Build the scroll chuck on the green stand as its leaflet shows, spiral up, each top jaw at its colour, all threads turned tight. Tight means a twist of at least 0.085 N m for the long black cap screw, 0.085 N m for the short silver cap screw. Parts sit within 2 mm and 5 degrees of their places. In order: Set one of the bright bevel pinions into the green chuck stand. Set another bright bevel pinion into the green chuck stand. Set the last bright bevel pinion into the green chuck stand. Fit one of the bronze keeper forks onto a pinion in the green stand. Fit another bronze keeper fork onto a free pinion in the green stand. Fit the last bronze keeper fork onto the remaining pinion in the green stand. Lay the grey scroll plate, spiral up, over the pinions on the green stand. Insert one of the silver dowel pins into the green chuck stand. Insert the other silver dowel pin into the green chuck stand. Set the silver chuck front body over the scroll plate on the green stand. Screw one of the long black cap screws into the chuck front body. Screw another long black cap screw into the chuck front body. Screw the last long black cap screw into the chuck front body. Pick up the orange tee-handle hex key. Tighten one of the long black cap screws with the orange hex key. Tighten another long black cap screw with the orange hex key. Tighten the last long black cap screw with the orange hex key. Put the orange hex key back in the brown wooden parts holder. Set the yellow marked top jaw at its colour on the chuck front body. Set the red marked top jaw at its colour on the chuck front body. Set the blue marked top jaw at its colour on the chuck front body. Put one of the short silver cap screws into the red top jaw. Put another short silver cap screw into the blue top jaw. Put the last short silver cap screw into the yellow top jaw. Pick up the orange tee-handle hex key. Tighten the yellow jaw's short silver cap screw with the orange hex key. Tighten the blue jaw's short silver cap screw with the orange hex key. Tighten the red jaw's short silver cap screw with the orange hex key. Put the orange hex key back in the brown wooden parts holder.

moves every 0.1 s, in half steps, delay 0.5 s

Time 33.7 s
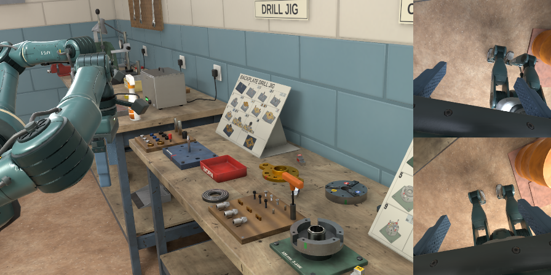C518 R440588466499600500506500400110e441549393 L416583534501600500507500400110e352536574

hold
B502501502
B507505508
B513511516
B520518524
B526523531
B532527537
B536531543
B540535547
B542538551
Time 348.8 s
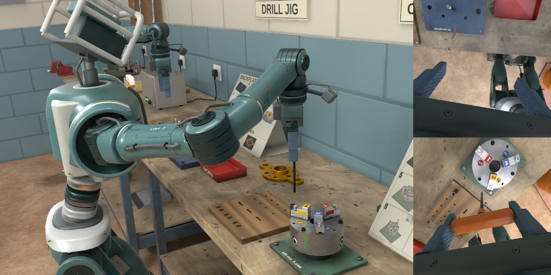C518 R542597497500600500471500404083e492565444 L455583640501600500525500403110e385536667

hold
R498504501
R498510501
R499512498
R500512500
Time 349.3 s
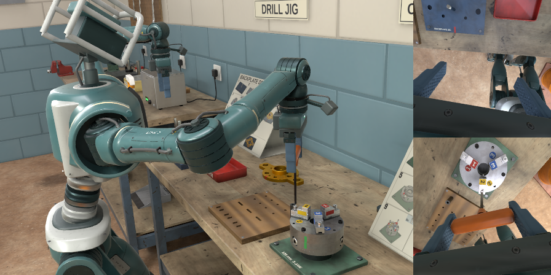C518 R542602494500600500466500406083e491567442 L455583640501600500525500403110e385536667

R500508500
hold
hold
R500502500501548502500
R500502500501598502500
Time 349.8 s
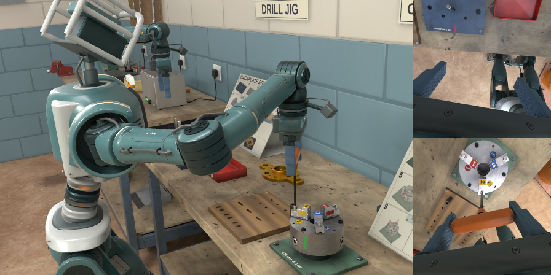C518 R541604494500600500466500406083e491568442 L455583640501600500525500403110e385536667

R500502500501622502500
R500502500501624502500e496492498
R500502500503624500500
R500502500500624500500
R500502500500624500500
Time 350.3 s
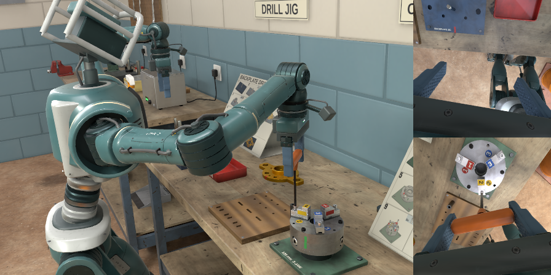C518 R541604494500600500438500422083e491568442 L455583640501600500525500403110e385536667

R500502500501624502500
R502502499503622500500
R502502499501624502500e496490498
R500502500500624500500
R500502500500624500500
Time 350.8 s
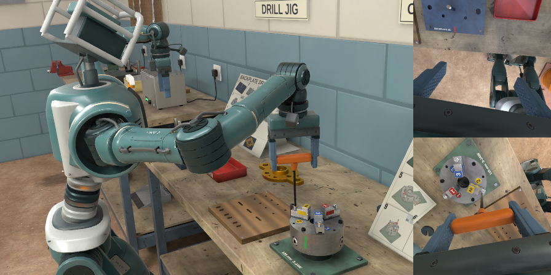C518 R541604494500600500402500521083e491567442 L455583640501600500525500403110e385536667

R500500500500622500500
R502500499501624502500
R500500500501624502500
R499500498501624502500
R499500498501622502500e497492500
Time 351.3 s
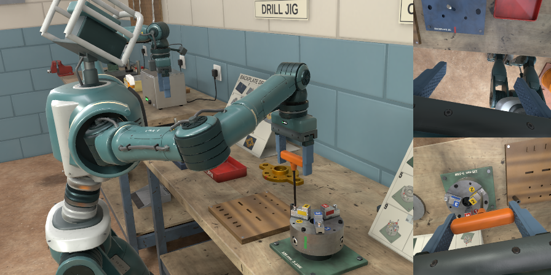C518 R541604494500600500475500597083e490565442 L455583640501600500525500403110e385536667

R500500500501622502500
R500500500500624503500
R500500500500624503500
R499500498501624502500
R497500500501612502500e497490500
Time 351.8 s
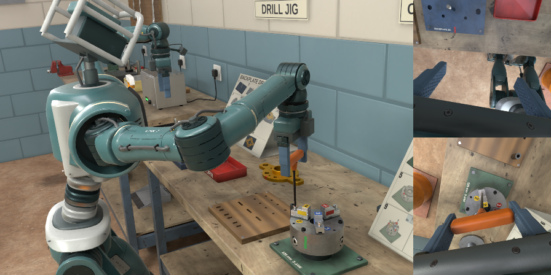C518 R541604494500600501575499566083e490565441 L455583640501600500525500403110e385536667

R498498501500566500500
R498496501498514501500
R500492500
R500490500501488502500
R500494500500450500500
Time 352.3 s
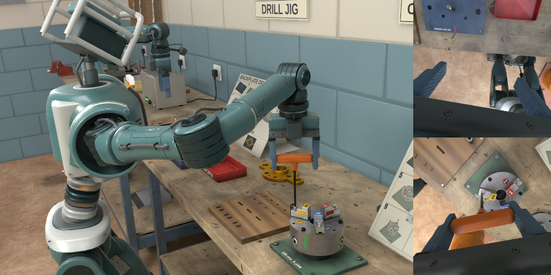C518 R541604494500600501594500465083e489564441 L455583640501600500525500403110e385536667

R500498500500406500500
R500500500499384498500
R500498500499380498500
R500500500499378498500e500500500
R500500500499378498500
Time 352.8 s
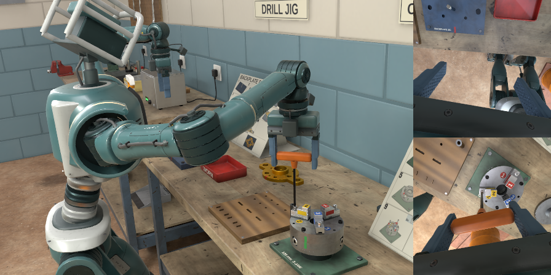C518 R541603494500600500596500472083e490563442 L455583640501600500525500403110e385536667

R500500500499378498500
R499500498497378500500
R500500500497378500500
R500500500500378500500e500500500
R500500500500380500500
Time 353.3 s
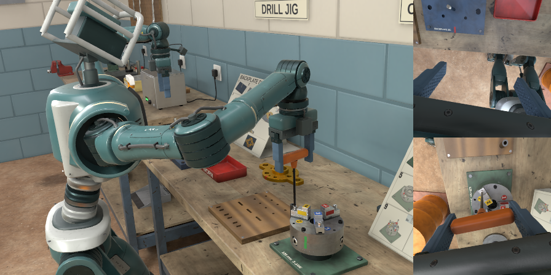C518 R541603494500600500571500570083e490564442 L455583640501600500525500403110e385536667

R500498500500380500500
R500500500499378498500
R500500500499378498500
R500500500499378498500e500500500
R500500500498378501500
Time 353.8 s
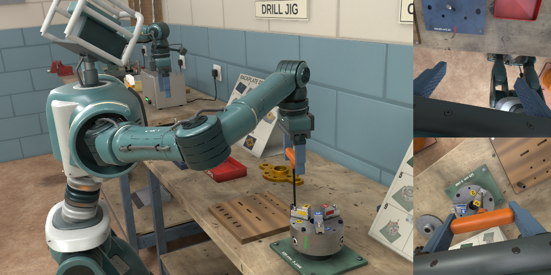C518 R541603494500600500471500596083e490565442 L455583640501600500525500403110e385536667

R500498500500378500500
R500500500500378500500
R500500500499378498500
R500500500499378498500e500500500
R500500500499378498500
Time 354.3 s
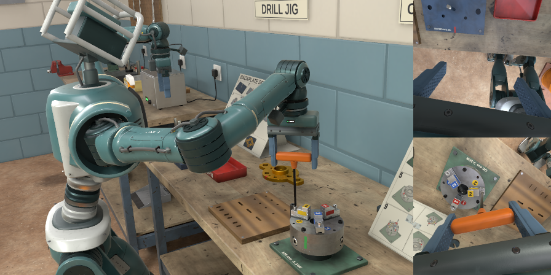C518 R541603494500600500402500518083e491566442 L455583640501600500525500403110e385536667

R500500500499378498500
R500500500497378500500
R500498500497386500500
R500500500500426500500e501496502
R500500500500470500500
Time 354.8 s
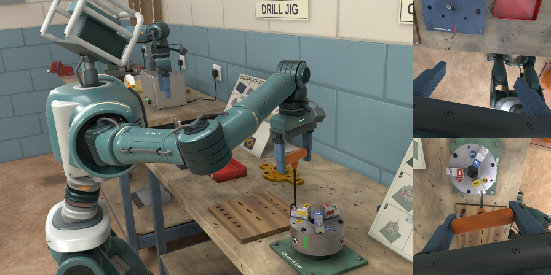C518 R541603494500600501439501421083e491567442 L455583640501600500525500403110e385536667

hold
hold
R500502500
R500504500
R500508500
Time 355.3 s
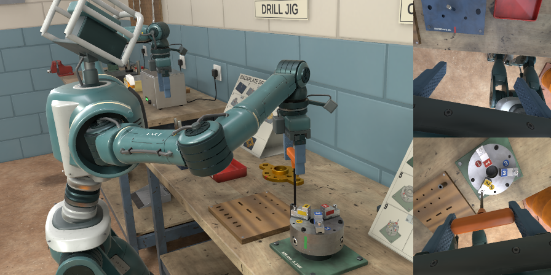C518 R541603494500600500510500401083e491568442 L455583640501600500525500403110e385536667

R500510500
hold
hold
hold
hold
R500502500501548502500
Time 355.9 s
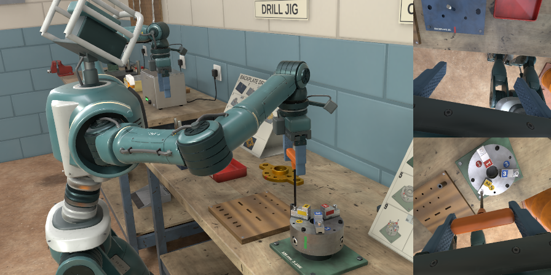C518 R541604494500600500511500401083e491568442 L455583640501600500525500403110e385536667

R500502500501598502500
R500502500501622502500
R500502500501622502500
R500502500501624502500e496492498
R500502500500624500500
R500502500500624500500
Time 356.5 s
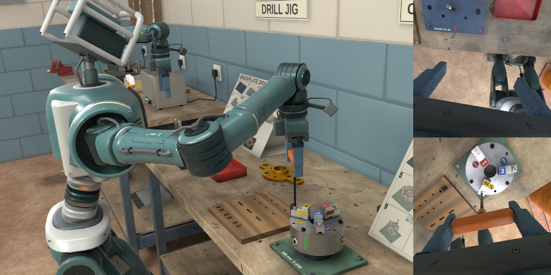C518 R541604494500600500477500403083e491568442 L455583640501600500525500403110e385536667

R502502499500624500500
R502502499503624500500
R502502499502624499500
R500502500500624500500e496490498
R502502499500624500500
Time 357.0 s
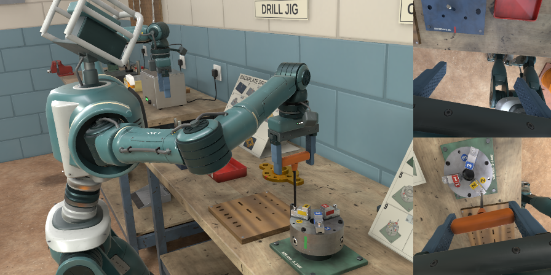C518 R541604494500600500403500476083e491567442 L455583640501600500525500403110e385536667

R502500499500624500500
R502500499500624500500
R502500499500624500500
R500500497500624500500
R499500498500624500500e496492498
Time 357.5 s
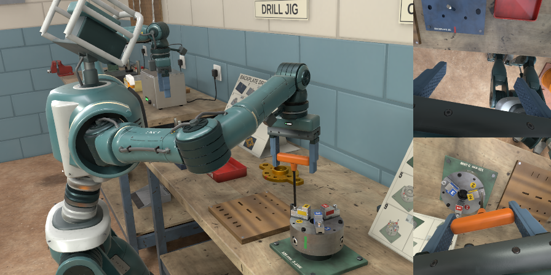C518 R541605494500600501435499576083e490566442 L455583640501600500525500403110e385536667

R500500500500624500500
R500500500498624501500
R502500499500624503500
R500500497501624502500
R499500498501624502500e497492500
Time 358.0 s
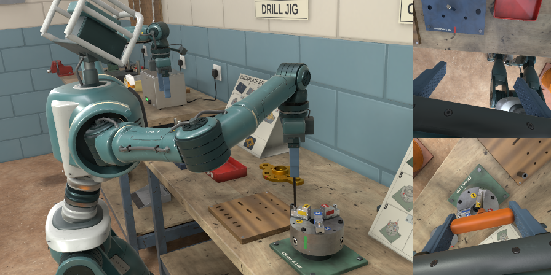C518 R541605494500600501539499592083e490566441 L455583640501600500525500403110e385536667

R499500498500624500500
R500500500498614501500
R500498500498566501500
R500494500500514500500
R499492498
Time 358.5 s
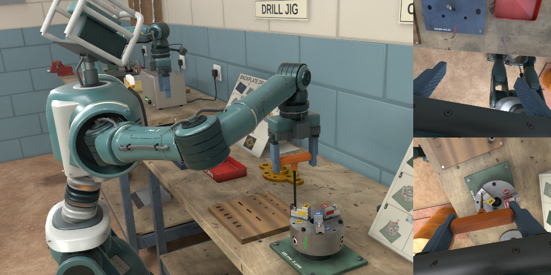C518 R542605494500600501600500506083e490565441 L455583640501600500525500403110e385536667

R500490500500488500500
R500494500500450500500
R501498502499406498500
R500500500499384498500e500500500
R500500500497378500500
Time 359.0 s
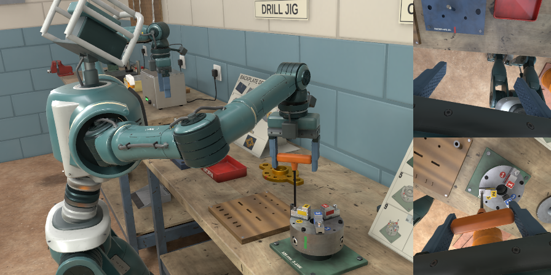C518 R541604494500600500591500459083e489564441 L455583640501600500525500403110e385536667

R500500500497378500500
R500502500499378498500
R500500500500378500500
R500498500500378500500e500500500
R500500500499380498500
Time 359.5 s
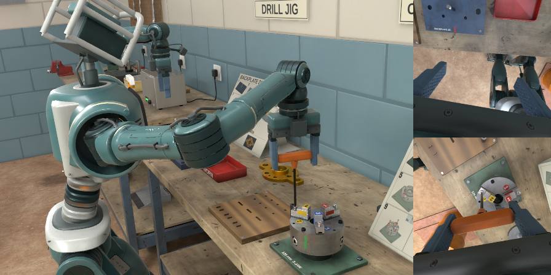C518 R542603494500600500594500534083e490564442 L455583640501600500525500403110e385536667

R500500500499378498500
R500500500499378498500
R500498500499378498500
R500500500499378498500e500498500
R500500500497378500500
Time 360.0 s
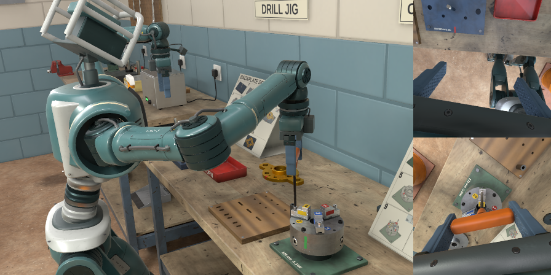C518 R542603494500600500514500599083e490565442 L455583640501600500525500403110e385536667

R500500500498378501500
R500500500500378500500
R500500500500378500500
R498498501499378498500
R498500501499378498500e500498500
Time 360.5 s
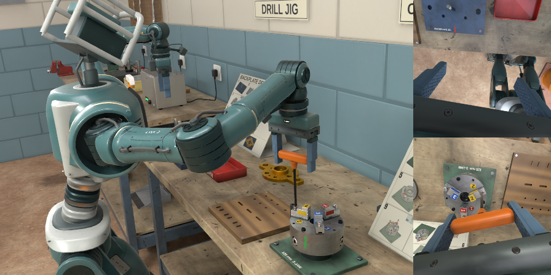C518 R542603494500600500418500558083e490566442 L455583640501600500525500403110e385536667

R500500500499378498500
R502500499499378498500
R500500500497378500500
R500500500497378500500
R500500500498386501500e501500502
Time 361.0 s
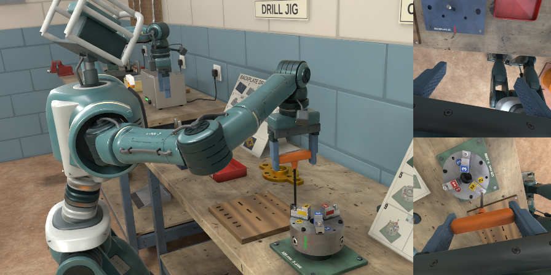C518 R541603494500600500411500454083e491568442 L455583640501600500525500403110e385536667

R500500500500426500500
R500498500
hold
R500500500500500500500
hold
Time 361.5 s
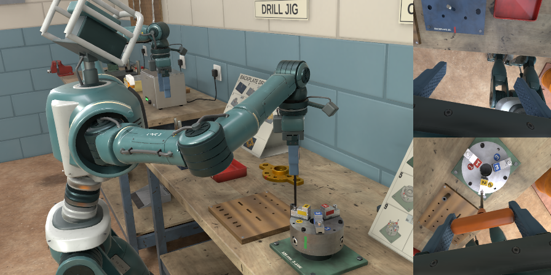C518 R541603494500600500498500400083e491568442 L455583640501600500525500403110e385536667

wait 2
R500504500
R500508500500498500500
R500510500
R500506500
hold
R500502500
hold
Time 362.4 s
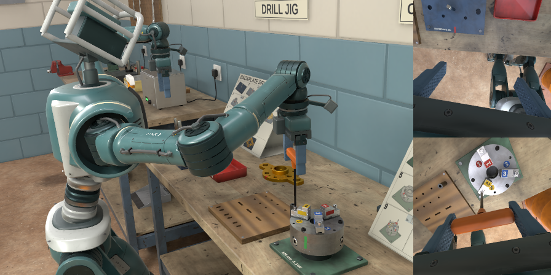C518 R541604494500600500511500401083e491569442 L455583640501600500525500403110e385536667

R500502500500508500500
R500502500500550500500
R500502500501596502500
R500502500501620502500
R500502500501622502500e496490498
R500502500501624502500
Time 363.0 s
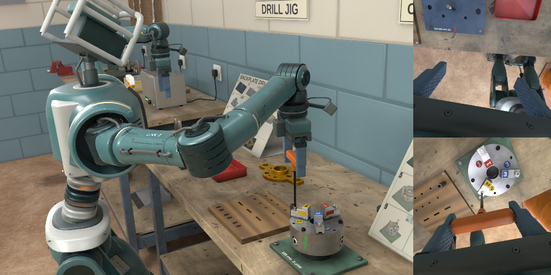C518 R541605494500600500510500400083e491569442 L455583640501600500525500403110e385536667

R500502500502624499500
R500502500502624499500
R502502499501624502500
R502502499501624502500
R500502500500624500500
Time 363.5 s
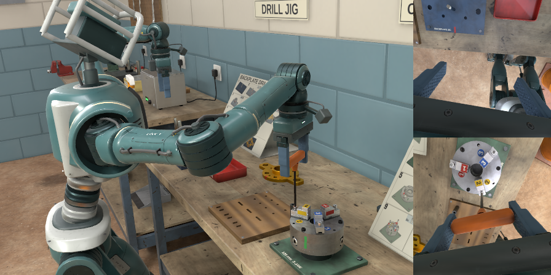C518 R541605494500600500423500437083e491567442 L455583640501600500525500403110e385536667

R500500500500624500500e496492498
R502500499500624500500
R502500499501624502500
R500500500500624500500
R500500500500624500500
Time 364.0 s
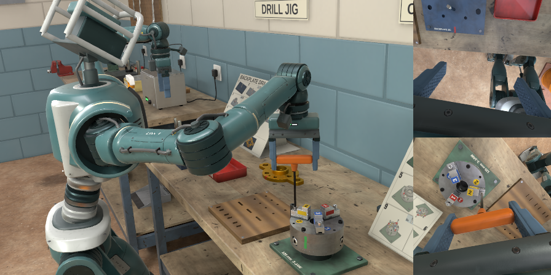C518 R541605494500600500409500541083e491568442 L455583640501600500525500403110e385536667

R500500500500624500500e496490498
R502500499500624500500
R500500500500624500500
R499500498500624500500
R499500498501624502500
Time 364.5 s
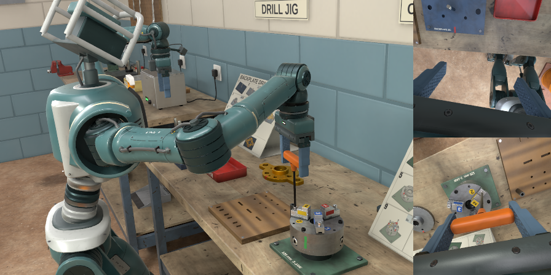C518 R541605494500600501496499600083e490567442 L455583640501600500525500403110e385536667

R502500499501624502500
R500500500501624502500e498490501
R500500500498624501500
R500500500500614500500
R500498500501566502500
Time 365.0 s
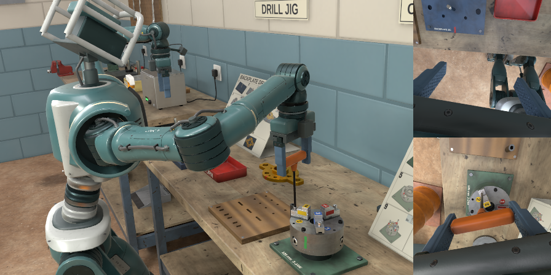C518 R541605494500600501588499548083e490566441 L455583640501600500525500403110e385536667

R499494498500516500500
R500492500500494500500
R500490500500488500500
R500494500500450500500
R500498500499406498500
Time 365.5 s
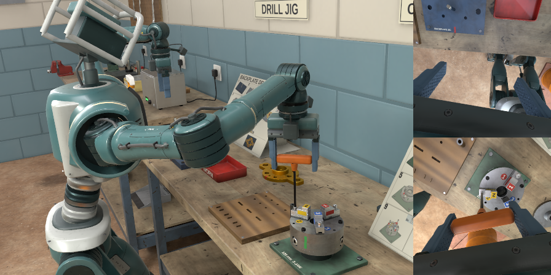C518 R541605494500600500590500457083e490564442 L455583640501600500525500403110e385536667

R500502500497384500500
R500500500497380500500e500500500
R500500500500380500500
R500500500500378500500
R500500500499378498500
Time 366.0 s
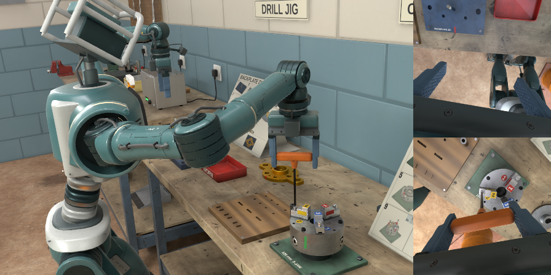C518 R541603494500600500600500491083e490564442 L455583640501600500525500403110e385536667

R500500500499378498500
R500498500499378498500e500500500
R500500500499378498500
R500500500499378498500
R500500500500378500500
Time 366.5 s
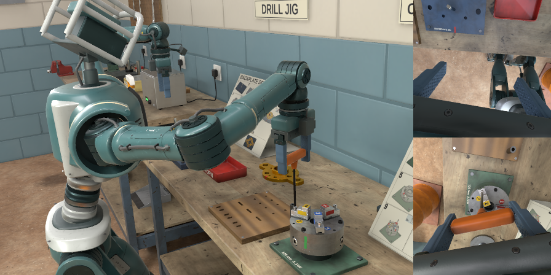C518 R541604494500600500555500584083e490566442 L455583640501600500525500403110e385536667

R500498500500378500500
R500500500499378498500e500498500
R500500500499378498500
R500500500497378500500
R500500500497378500500
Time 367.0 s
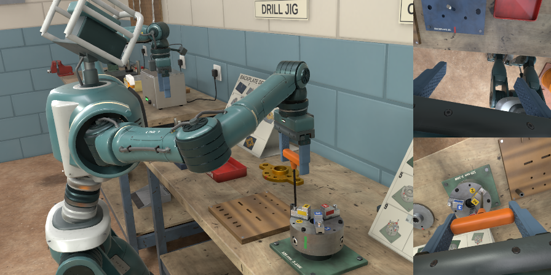C518 R541603494500600500451500587083e490567442 L455583640501600500525500403110e385536667

R500500500499378498500
R500500500500378500500e500502500
R500500500500378500500
R500500500499378498500
R500498500499378498500
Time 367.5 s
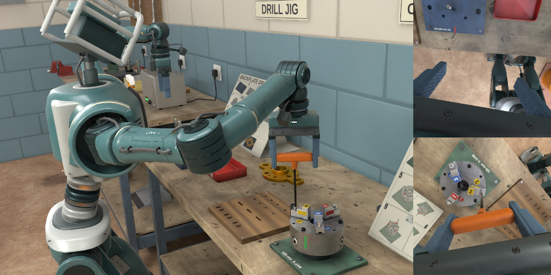C518 R541603494500600500400500497083e491567442 L455583640501600500525500403110e385536667

R500500500497378500500e500500500
R500500500497386500500
R500498500500426500500
R500500500500470500500
R500500500
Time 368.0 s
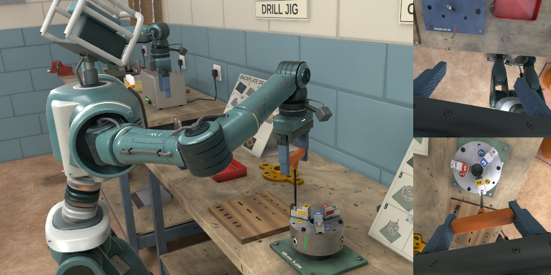C518 R541603494500600501457501410083e491569442 L455583640501600500525500403110e385536667

hold
hold
hold
R500502500
R500506500
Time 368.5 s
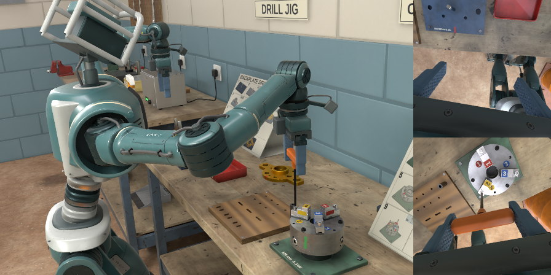C518 R542603494500600500510500401083e491569442 L455583640501600500525500403110e385536667

R500510500
R500508500
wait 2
R500502500500550500500
R500502500501598502500
R500502500503622500500e495492496
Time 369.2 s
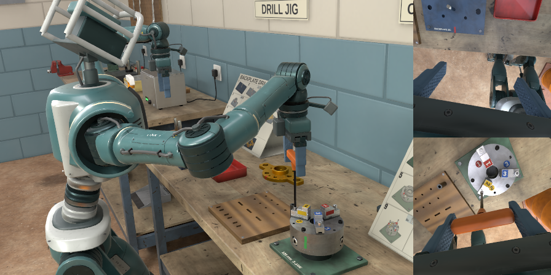C518 R541605494500600500510500400083e491569442 L455583640501600500525500403110e385536667

R500500500503622500500
R500500500501624502500
R500500500501624502500
R500500500500624500500
R500500500500624500500
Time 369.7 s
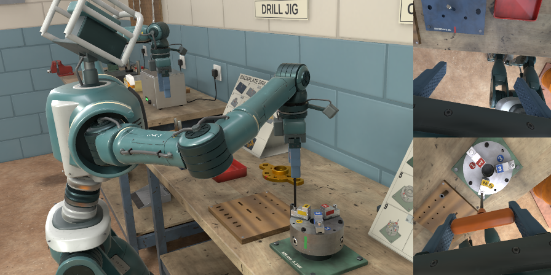C518 R541605494500600500466500406083e491569442 L455583640501600500525500403110e385536667

R500500500500624500500e496492498
R502500499500622500500
R502500499502622499500
R502500499500624500500
R500500500500624500500
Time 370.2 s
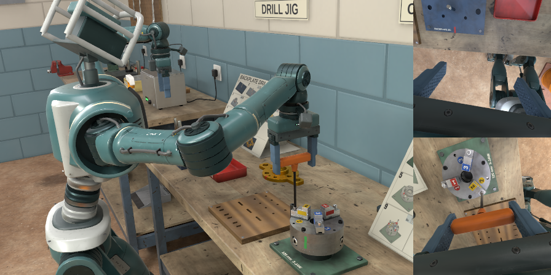C518 R541605494500600500401500488083e491568442 L455583640501600500525500403110e385536667

R500500500500624500500
R499500498500624500500e496490498
R500500497500624500500
R499500498500622500500
R500500500500624500500
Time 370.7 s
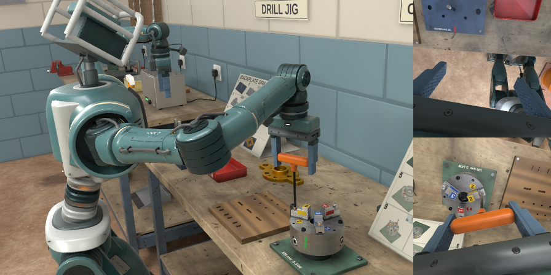C518 R541605494499600501444499583083e491567442 L455583640501600500525500403110e385536667

R500500500501624502500
R502500499500624503500
R500500500500624503500e498490501
R499500498498624501500
R499500498500624500500
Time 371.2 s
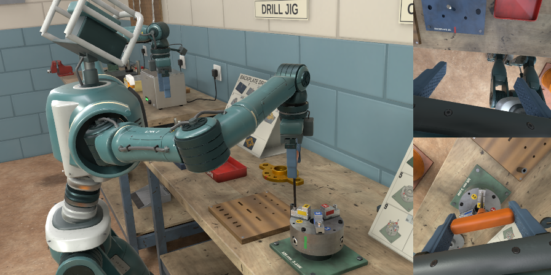C518 R541605494500600501549499587083e490566441 L455583640501600500525500403110e385536667

R499498498501614502500
R500496500501566502500
R500494500498514501500
R500490500
R499492498500488500500
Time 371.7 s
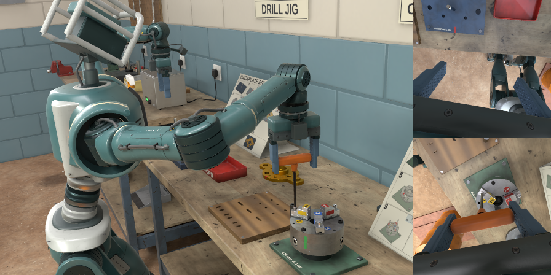C518 R541605494500600500600500495083e490565441 L455583640501600500525500403110e385536667

R500494500500450500500
R500498500500406500500
R500500500499384498500e500500500
R500502500499380498500
R498500501499380498500
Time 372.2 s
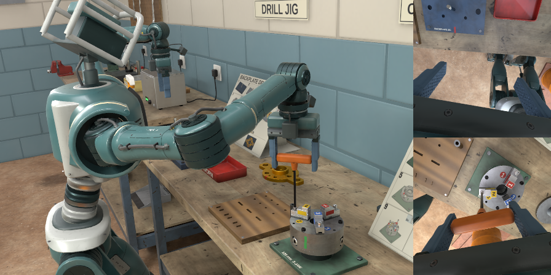C518 R541604494500600500592500460083e490564442 L455583640501600500525500403110e385536667

R500500500499378498500
R500500500499378498500
R500500500499378498500e500498500
R500500500497378500500
R500498500499378498500
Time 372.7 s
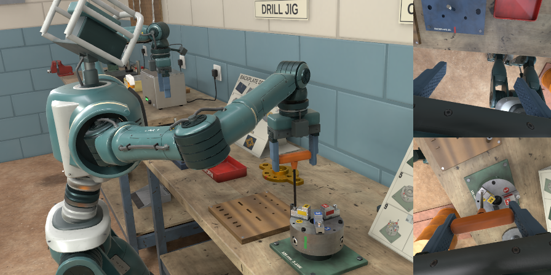C518 R541604494500600500590500544083e490565442 L455583640501600500525500403110e385536667

R500500500500378500500
R500500500500378500500
R500500500497378500500
R500498500499378498500e500498500
R500500500499378498500
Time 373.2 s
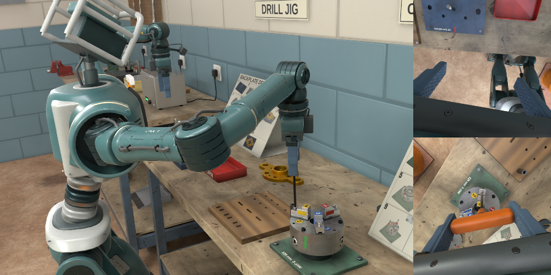C518 R541604494500600500503500600083e490566442 L455583640501600500525500403110e385536667

R500500500499378498500
R500500500497378500500
R500500500498378501500
R500500500500378500500e500500500
R500500500499378498500
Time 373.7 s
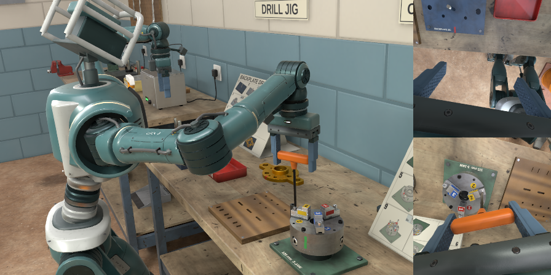C518 R541603494500600500413500549083e490567442 L455583640501600500525500403110e385536667

R500498500499378498500
R500500500499378498500
R500500500500378500500
R500500500497386500500e501500502
R500500500497426500500
